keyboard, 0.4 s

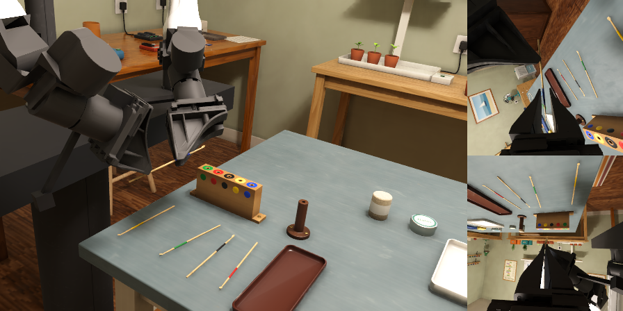R -113 307 602, 67 52 53, -60 -3 80, 2. L -64 302 645, 30 52 -80, -10 85 52, 15. Camera 453, 4 41 91, 100 -9 0

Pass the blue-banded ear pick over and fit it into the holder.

R> a1 f1 s1 z40 L> r1 s3 k1 x15
